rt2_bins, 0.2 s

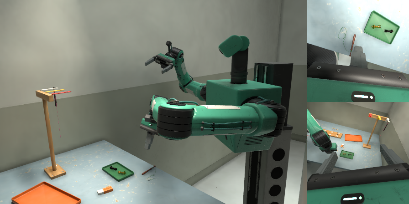R 403 -287 475, 74 58 -33, 67 -66 34, 110. L 496 6 131, 31 9 -95, 70 -69 17, 0. Base. Camera 608 962 562, -15 -96 -22, -99 16 -3

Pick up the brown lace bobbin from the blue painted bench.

0 128 128 128 128 128 128 0 126 125 119 143 122 126 162 128 128 128
